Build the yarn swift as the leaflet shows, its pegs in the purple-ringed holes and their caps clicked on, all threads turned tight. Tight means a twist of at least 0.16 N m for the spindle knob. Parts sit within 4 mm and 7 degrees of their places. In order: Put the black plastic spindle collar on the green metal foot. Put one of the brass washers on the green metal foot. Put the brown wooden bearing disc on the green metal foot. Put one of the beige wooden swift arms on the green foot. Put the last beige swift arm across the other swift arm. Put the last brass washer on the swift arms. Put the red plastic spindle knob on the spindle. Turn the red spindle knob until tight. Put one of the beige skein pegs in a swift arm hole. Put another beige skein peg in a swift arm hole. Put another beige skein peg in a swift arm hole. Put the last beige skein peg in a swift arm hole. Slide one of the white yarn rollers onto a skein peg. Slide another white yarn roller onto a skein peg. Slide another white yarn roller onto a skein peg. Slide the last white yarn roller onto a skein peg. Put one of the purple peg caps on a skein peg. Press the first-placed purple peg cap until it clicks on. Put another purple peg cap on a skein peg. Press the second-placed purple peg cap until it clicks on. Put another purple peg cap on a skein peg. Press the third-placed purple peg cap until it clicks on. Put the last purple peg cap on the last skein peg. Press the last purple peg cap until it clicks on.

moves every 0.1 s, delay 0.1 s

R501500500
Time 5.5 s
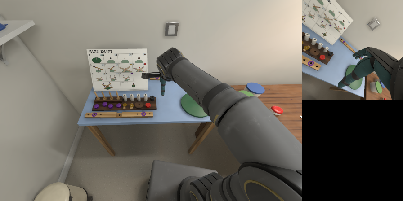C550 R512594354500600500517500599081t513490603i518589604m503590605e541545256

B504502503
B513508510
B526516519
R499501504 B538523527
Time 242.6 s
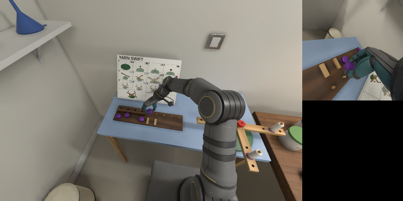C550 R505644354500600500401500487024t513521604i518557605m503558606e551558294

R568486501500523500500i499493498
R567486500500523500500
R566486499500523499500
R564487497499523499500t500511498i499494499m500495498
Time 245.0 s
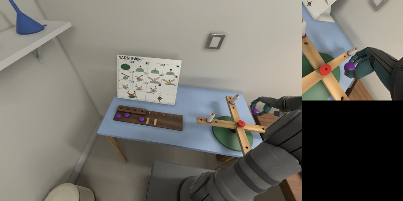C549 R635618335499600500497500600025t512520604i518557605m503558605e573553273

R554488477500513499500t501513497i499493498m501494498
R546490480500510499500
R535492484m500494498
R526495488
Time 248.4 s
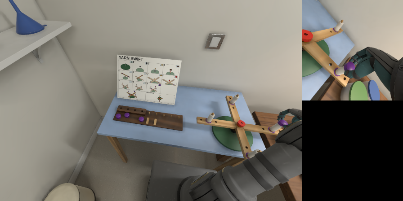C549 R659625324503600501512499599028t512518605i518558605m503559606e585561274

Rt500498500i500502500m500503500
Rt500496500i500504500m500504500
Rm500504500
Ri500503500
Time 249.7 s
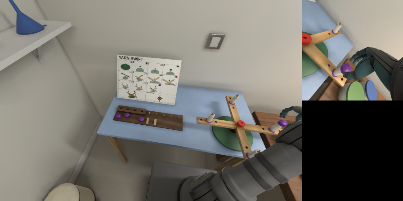C549 R659620324503600501512499599037t512514605i518563605m503564606e584560273

hold
hold
R500497501t500504500i500498500m500496500
R500495501499500500500t500506500i500495500m500494500
R500495501
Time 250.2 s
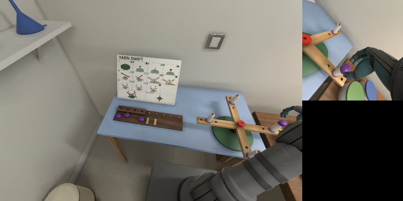C549 R659620324503600501512499599034t512516605i518563605m503562606e584560273

R500496500t500505500i500496500m500494500
Rt500505500i500496500m500494500
Ri500496500m500494500
R499501501t500504500i500496500m500494500
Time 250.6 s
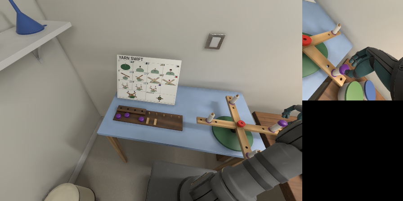C549 R659618324503600500512500599020t512523605i518556605m503554606e584560274

R499502501t500504500i500496500m500494500
R500503501t500505500i500496500m500495499
R500503500t500505500i500495500
R500504500t500505500i500495500
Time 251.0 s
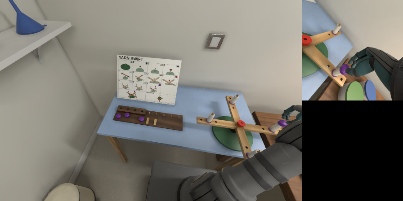C549 R659619324503600500512500599010t513527605i518552605m503548605e584560274

R500504500t500501500i500499500
R501506500500500501500t501506498i499497499m500498500e502504505
R503508500500500503500t500502500i500498500m500500501e506507505
R506510500501500506500t500505498i500497499m500499499
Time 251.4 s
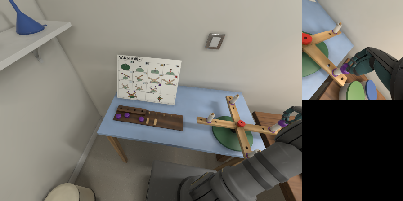C549 R659621324502600500512500599002t513533604i518548605m503547605e584561275

R508511500501500508500t501509497i500494498m501498499
R508512499502500509500t500499500i500500501m500501500
R507512499501500508500i500502501m500501501
R506513499501500506500i500502501
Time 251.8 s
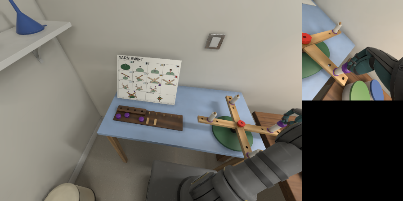C549 R661625323492600502512499599000t513534603i518546605m503547605e590567275

R505515499501500504500
R504519500501500504500t500499501
R504521500500501504500m500502501
R503520500i500503501
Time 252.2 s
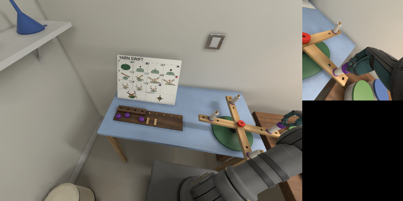C550 R659633324487599503511498599000t513532604i518545604m503546604e591577275

Rt500499500i500504501
Rt500499500m500503501
Ri500505502m500503502
Rm500504502
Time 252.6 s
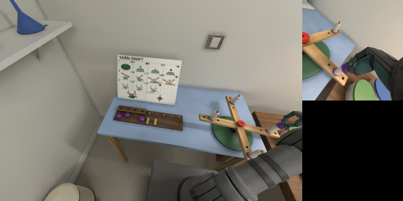C550 R660634324486599504511498599001t513532604i518544604m504545604e592578275

R499514501i500506503
R498508501498499499500i500507503
R497501501498499498500m500505503
R497488500498500496500i500508503
R496476500498500495500i500508502
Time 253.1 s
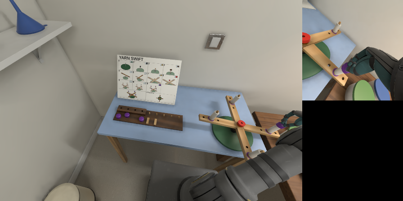C550 R659632324487599503511499599002t513531604i518545605m504547605e591577275

R492469502498500491500i500507502
R488468503498500489500i500501500m499500500
R489478502498500491500i500496499m500498498
R494489501i500495498m500497498
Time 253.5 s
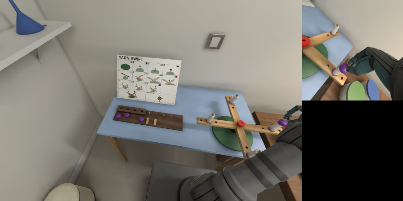C549 R660617324498600501513500599007t513531604i518552607m503550607e588564275

hold
hold
hold
R489502506500497500500t500497500i500503500m500503500
R477505512500494500500t500492500i500509500m500509500
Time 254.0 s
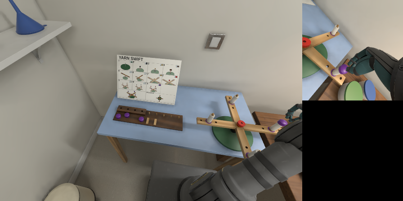C549 R659616324500600500513500599004t513531604i518547605m503547605e584561274

R461508520500490500500t500486500i500514500m500514500
R450511525500487500500t500485500i500515500m500515500
R442513527500483500500
R439514527500480500500t500494500
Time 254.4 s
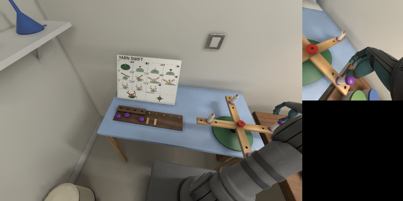C549 R648618329500600500503500600028t513519605i518560605m503560605e579557275

R438514526500478500500
R439513525500477501500
R441513522500477501500
R443512520500477501500
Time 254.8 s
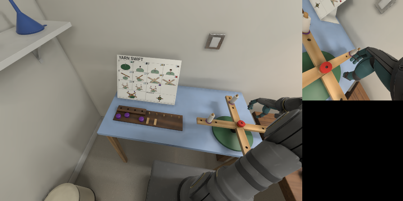C549 R625624340500600500475500597039t512513605i518565605m503565605e571552275

R444512519500477500500
R446511517500476500500
R447512516500476500500
R448512514500476501500
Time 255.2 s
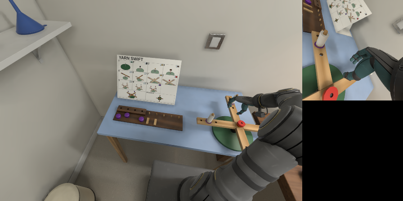C549 R608627345500600500452500588040t512513605i518565605m503565605e569552276

R449511513500477501500
R450511512500477501500
R450510511500477500500
R450511510500476500500
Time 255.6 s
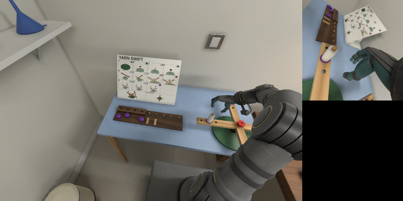C549 R590631350500600500430500571040t512513605i518565605m503565605e567552278

R450511509500476500500
R450511508500476500500
R450510507500477500500
R449511506500477500500
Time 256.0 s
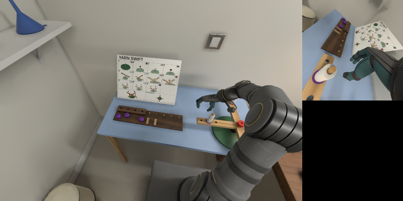C549 R573635353500600500412500548040t512513605i518565605m503565605e565553282

R448511506500477500500
R447511505500477501500
R447511504500477501500e488508518
R446511503500476501500
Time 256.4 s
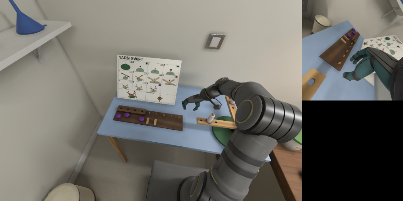C549 R552640356500600500402500519040t512513605i518565605m503565605e562555288

R444512502500476500500
R442512501500476500500
R439512500500477500500
R437513498500477500500
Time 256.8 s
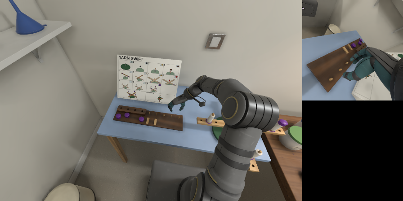C550 R535642354500600500400500492040t512513605i518565605m503565605e558557291

R435513496500478500500
R434513495500479500500
R435513495500481501500
R438512494500484501500
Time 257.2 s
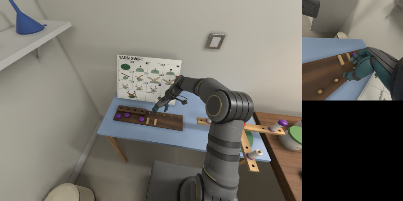C550 R510647352501600500407500463040t512513605i518565605m503565605e549563300

R447511493500488500500
R456508493501491500500
R468506495
R477504497
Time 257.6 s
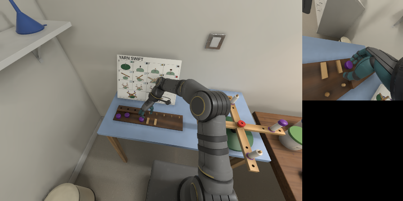C550 R492651350501600500413500450040t512513605i518565605m503565605e542568304

R486503498
R492501498
R496500499
hold
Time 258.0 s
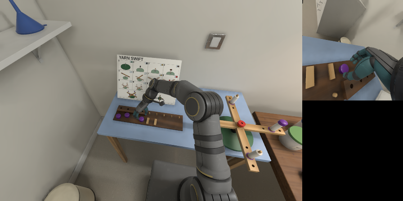C550 R487652349500600500414500449040t512513605i518565605m503565605e540569304

R500500500
hold
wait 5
R502499500
hold
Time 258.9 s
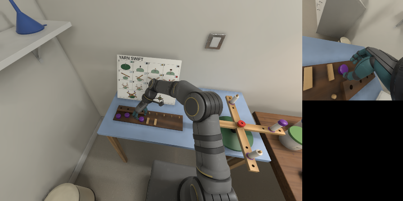C550 R486652349500600500414500449040t512513605i518565605m503565605e540569304

hold
hold
R502509500
R502519500
R502524500
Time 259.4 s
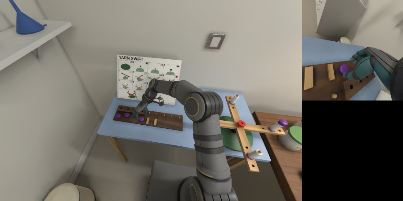C550 R486652349500600500414500449040t512513605i518565605m503565605e540569304

R501520500
R501512500
hold
hold
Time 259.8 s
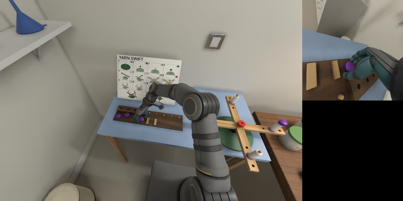C550 R487660349500600500414500449040t512513605i518565605m503565605e540573307

R501500499
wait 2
Rt500504500i500497500m500497500
Rt500506500i500495500m500495500
Rm500495500
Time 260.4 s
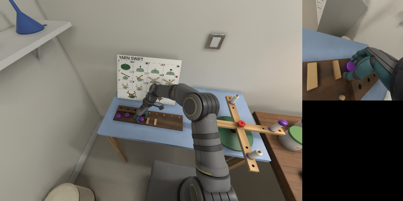C550 R487660349500600500414500449037t513515605i518564605m503564605e540573307

Rt500505500i500495500m500495500
Rt500505500i500495500m500495500
Rt500499500i500495500m500495500
Rt500502500i500499500m500499500
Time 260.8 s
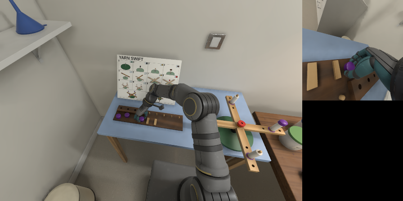C550 R487660349500600500414500449028t513519605i518559605m503559606e540573307

Rt501509498i500497499m500499499
Rt501515496i500495498m500498498
Rt501515496i500493498m500496498
R501497500i500491498m500494499
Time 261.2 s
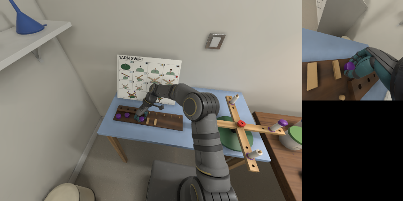C550 R487660349500600500414500449025t513521604i518558605m503559605e540573307

R504488501500502500500
R510477502500504500500m501494498
R526470503500510500500t500510498i499493498
R541468504499515500500t500508499i499495499m501495499
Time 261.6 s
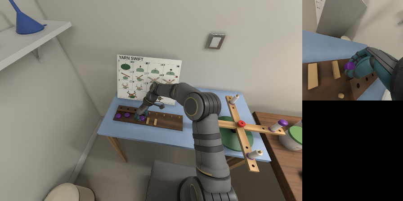C550 R489656350500600500412500452024t513522604i518557605m503559605e543568304

R551471504499520501500m500496499e522470475
R552474503500522500500t500510498i499494499
R550477502500523500500t500512497m500495498
R547479500500523500500t500513496i500492498
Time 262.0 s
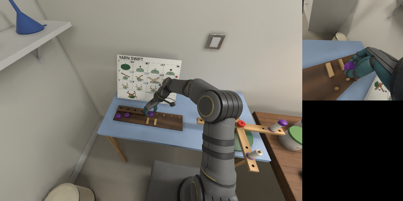C550 R505646351500600500404500473024t513521605i518557605m503558605e550558295

R545481499500523500500
R543482498500523500500
R541482498499524500500
R540482497499524500500
